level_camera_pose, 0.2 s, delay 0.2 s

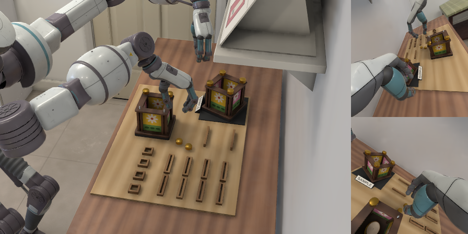R 9 952 1262, 2 100 1, 98 -2 -18, 33, tips 21 31 153, 34 85 155, 9 85 154. L 95 948 1576, -2 100 -1, -28 0 96, 29, tips 21 -33 153, 34 -83 155, 9 -83 154. Base. Camera 1114, 0 62 78, 100 0 0
R502738565502600501598498482033t500500500i500500500m500500500 L524737644498600499472500596029t500500500i500500500m500500500 B500500500

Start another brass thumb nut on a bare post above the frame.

R503743562502600503599498513034
